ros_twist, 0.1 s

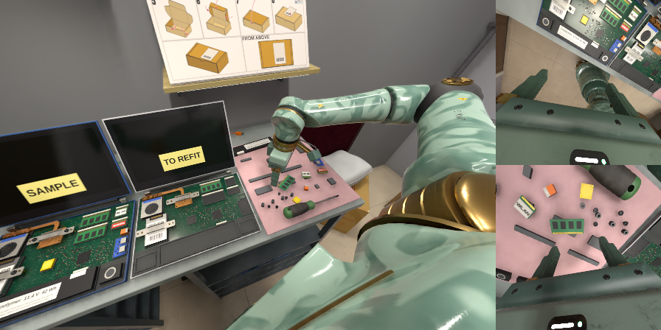R 380 -340 64, 0 0 -100, -45 89 0, 75. L 401 284 272, 0 0 -100, 0 -100 0, 110. Base. Head -36 46. Camera 151 -47 477, 56 -41 -72, -59 -81 0

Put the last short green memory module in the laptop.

right_twist: {linear: {x: -0.040, y: -0.061, z: -0.073}, angular: {x: -0.01, y: 0.01, z: -0.46}}
right_gripper: {position: 0.075}
left_twist: {linear: {x: 0.000, y: 0.000, z: 0.000}, angular: {x: 0.00, y: 0.00, z: 0.00}}
left_gripper: {position: 0.110}
cmd_vel: {linear: {x: 0.000, y: 0.000}, angular: {z: 0.00}}
head: {pan: 0.00, tilt: 0.00}
